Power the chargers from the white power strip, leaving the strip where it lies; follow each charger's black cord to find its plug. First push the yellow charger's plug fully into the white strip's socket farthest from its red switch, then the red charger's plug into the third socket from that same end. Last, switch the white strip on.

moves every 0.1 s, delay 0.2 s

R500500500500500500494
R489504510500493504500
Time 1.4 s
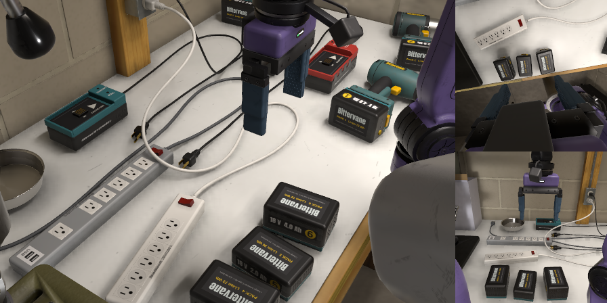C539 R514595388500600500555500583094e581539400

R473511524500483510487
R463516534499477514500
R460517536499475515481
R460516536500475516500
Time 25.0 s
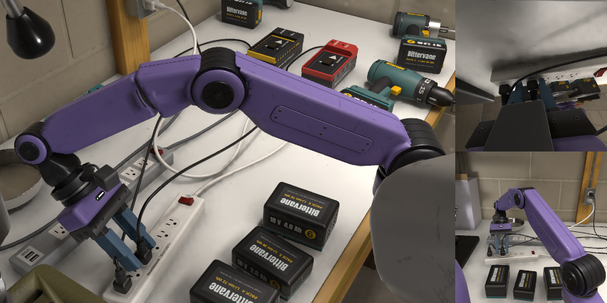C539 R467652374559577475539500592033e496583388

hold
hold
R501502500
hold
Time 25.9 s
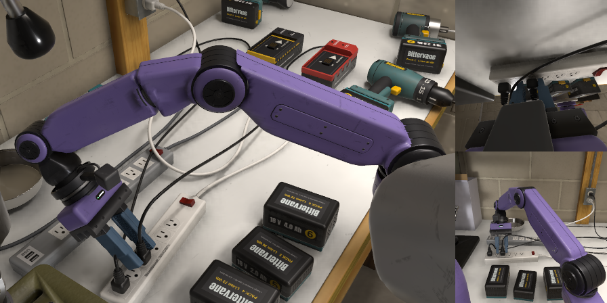C539 R467652374559577475539501592028e496582387

R490468507507505513500
R486461508507501514500
R487456507507500514500
R493454506507500513496
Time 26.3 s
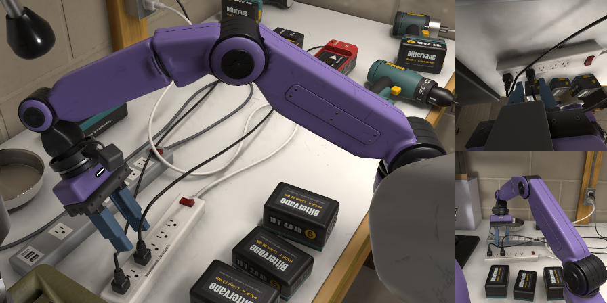C539 R463639377542588479545500590033e504570388

R506458511506500510500
R517465520504500508483
R525482531503500506500
R528498539502500504476
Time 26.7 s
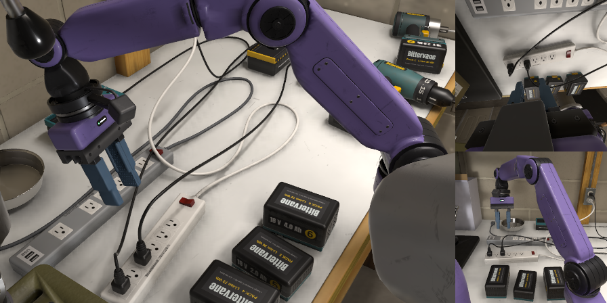C539 R463622380528595487545499589033e512560388

R528509542501500503500
R526515540501500502495
R520525530502500502500
R514534521
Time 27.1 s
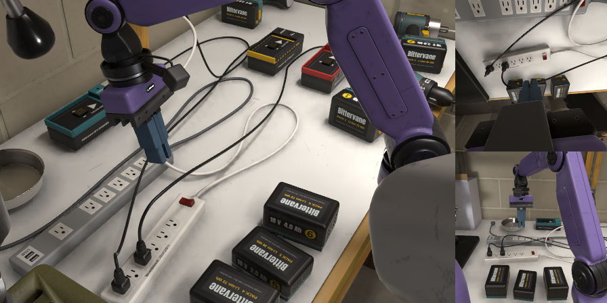C539 R475622397522597489545500589000e527550396

R509539512501500501500
R508541506
R514539498
R519533493500500501500
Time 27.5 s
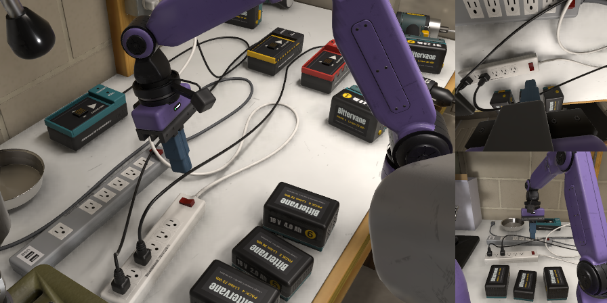C539 R481637405520598491545499589000e530550401

R513518494
R504505498
hold
hold
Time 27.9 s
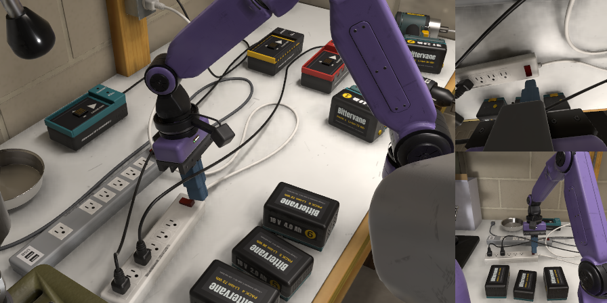C539 R487649404519598491545500589000e529551401

hold
R499504500500499500500
R499509500500498500500
R499509500
R500506500
R500504500
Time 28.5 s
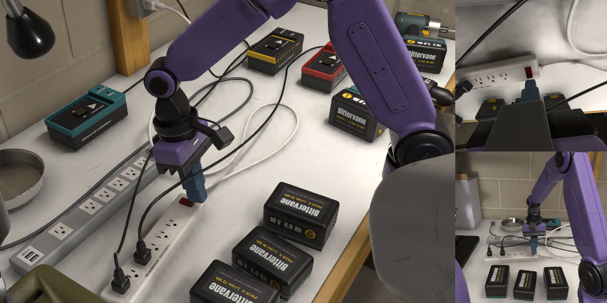C539 R487651403519598491544500590000e528552401

R500504500
hold
hold
hold
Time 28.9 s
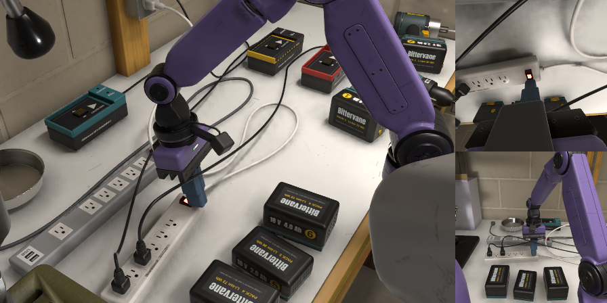C539 R487653403519598491543500590000e526553401

R489482505500500500510
R479462510500500500531
R482451509
R490448505500500499540
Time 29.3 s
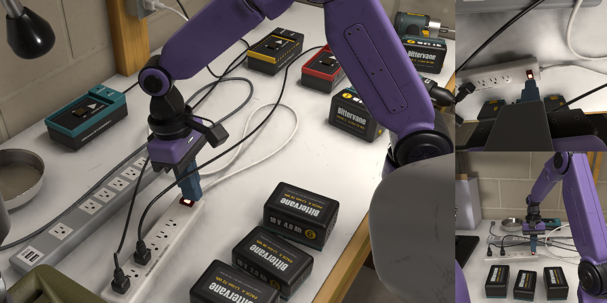C539 R483647405519598491543500590000e527552401

R494446502500500499540e513493500
R497450501500500500523
R499469501
R500489500
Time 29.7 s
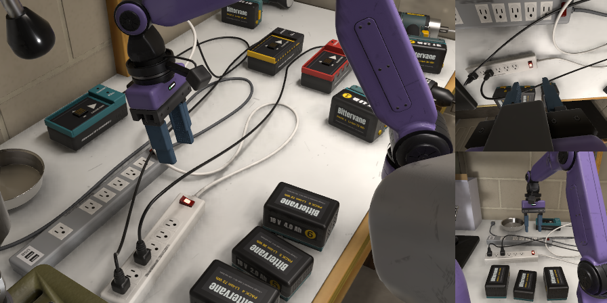C539 R479624407519598491543500590059e531549401

hold
hold
hold
hold
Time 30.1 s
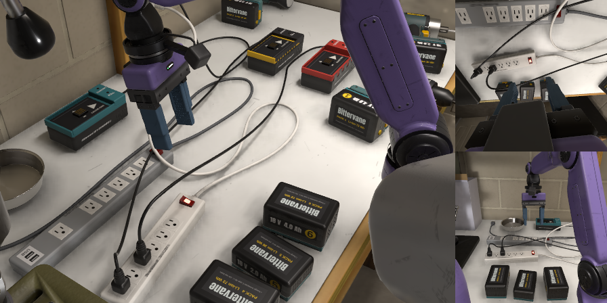C539 R479619407519598491543500590060e533548401

hold
hold
hold
hold
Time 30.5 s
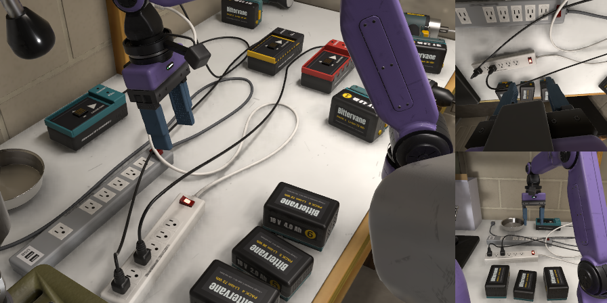C539 R479619407519598491543500590060e533548401

hold
hold
hold
hold
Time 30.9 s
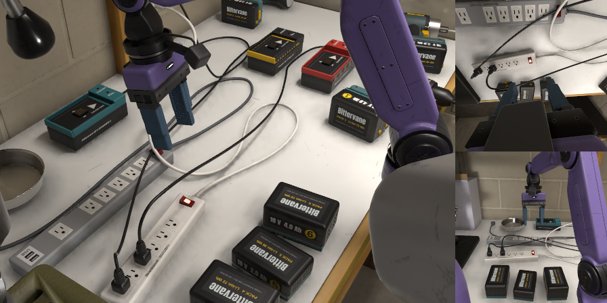C539 R479619407519598491543500590060e533548401

hold
hold
hold
hold
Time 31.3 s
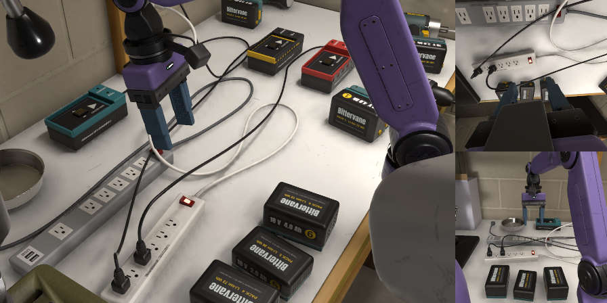C539 R479619407519598491543500590060e533548401

done
